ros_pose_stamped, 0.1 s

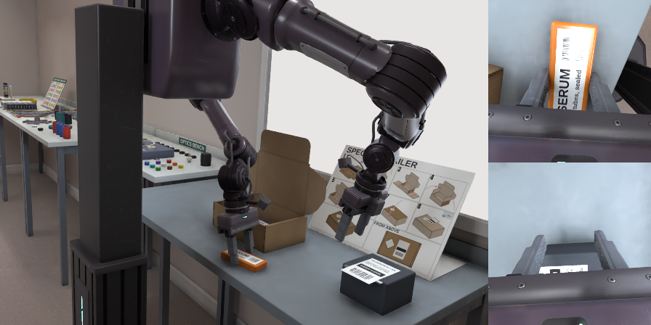R 381 -258 127, 0 28 -96, 100 2 0, 62. L 227 -45 17, 4 -20 -98, -98 -20 0, 49. Base. Camera -443 -874 505, 61 76 -22, 79 -61 6
right_pose: {position: {x: 0.3812, y: -0.2580, z: 0.1274}, orientation: {x: -0.692, y: -0.708, z: -0.099, w: 0.099}}
right_gripper: {position: 0.0621}
left_pose: {position: {x: 0.2274, y: -0.0446, z: 0.0167}, orientation: {x: 0.770, y: -0.630, z: 0.081, w: 0.064}}
left_gripper: {position: 0.0492}
base: {forward: 0.0000, left: 0.0000, turn_left: 0.000}

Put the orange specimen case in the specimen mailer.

right_pose: {position: {x: 0.3811, y: -0.2579, z: 0.1275}, orientation: {x: -0.692, y: -0.708, z: -0.099, w: 0.099}}
left_pose: {position: {x: 0.2275, y: -0.0444, z: 0.0422}, orientation: {x: 0.770, y: -0.630, z: 0.081, w: 0.064}}
left_gripper: {position: 0.0432}
base: {forward: -0.0001, left: 0.0000, turn_left: 0.000}
